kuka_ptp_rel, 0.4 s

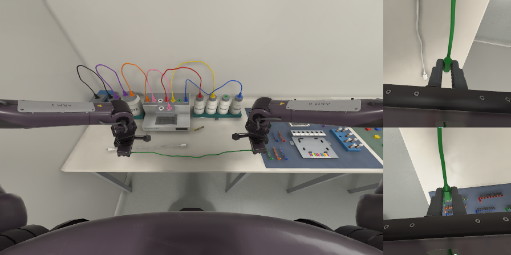R joints 103 47 -128 107 -74 -10 59, 438 -318 94, 3 -30 -95, 100 -1 3, 14. L joints 105 48 -130 110 -73 -10 64, 425 316 94, 2 30 -95, -100 -6 -4, 14. Torso joints 822. Base. Head 0 52. Camera 132 0 673, 61 0 -79, 0 -100 0

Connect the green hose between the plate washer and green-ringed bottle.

R: PTP_REL {A1 9.90, A2 11.97, A3 3.54, A4 4.43, A5 0.85, A6 6.49, A7 -3.38}
R: GRIP(7.3)
L: PTP_REL {A1 8.65, A2 12.64, A3 5.37, A4 7.22, A5 0.81, A6 2.49, A7 0.71}
L: GRIP(8.1)
SET_torso({t1 0.9})
